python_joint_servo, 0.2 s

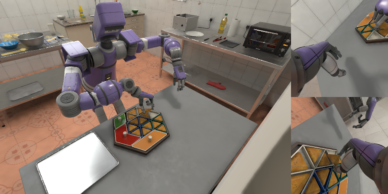R joints 102 36 -86 124 52 -58 4, 448 31 959, 41 -5 -91, 12 99 0, 27, tips 15 18 125, 16 76 125, 6 45 66, -10 42 59. L joints 93 88 -66 126 78 -57 21, 439 299 1008, 0 0 -100, -94 35 0, 50, tips 15 -15 125, 24 -79 126, 7 -79 125, -10 -40 66. Torso joints 433. Base. Camera 948 -449 1602, -58 53 -62, 66 75 2
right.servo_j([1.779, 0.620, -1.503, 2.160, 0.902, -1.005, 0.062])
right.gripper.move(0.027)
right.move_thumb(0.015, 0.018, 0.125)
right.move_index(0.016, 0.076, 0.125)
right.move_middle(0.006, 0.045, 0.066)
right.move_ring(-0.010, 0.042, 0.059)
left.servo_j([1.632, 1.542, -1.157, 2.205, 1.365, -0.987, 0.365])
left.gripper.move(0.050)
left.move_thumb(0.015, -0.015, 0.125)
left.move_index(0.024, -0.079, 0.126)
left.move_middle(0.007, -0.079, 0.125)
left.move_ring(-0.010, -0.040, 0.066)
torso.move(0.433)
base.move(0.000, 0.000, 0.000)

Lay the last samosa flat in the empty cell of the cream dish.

right.servo_j([1.757, 0.545, -1.528, 2.088, 0.869, -0.953, -0.006])
right.gripper.move(0.013)
right.move_thumb(0.016, 0.023, 0.124)
right.move_index(0.016, 0.071, 0.125)
right.move_middle(0.006, 0.044, 0.066)
left.servo_j([1.632, 1.543, -1.157, 2.206, 1.365, -0.987, 0.366])
left.gripper.move(0.049)
left.move_thumb(0.015, -0.014, 0.125)
left.move_middle(0.006, -0.079, 0.125)
